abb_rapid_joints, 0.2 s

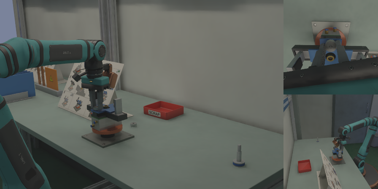R joints -21 -26 123 0 83 7, 373 121 150, 0 0 -100, -25 97 0, 27. Camera -416 -1111 584, 62 74 -26, 76 -65 -4
MoveAbsJ [-21.3,-25.6,122.6,-0.2,83.0,7.1], vmax, fine, tool0;
g_MoveTo 26.8;

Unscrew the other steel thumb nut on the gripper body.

MoveAbsJ [-21.3,-25.7,122.6,-0.2,82.9,-26.4], vmax, fine, tool0;
g_MoveTo 0.0;
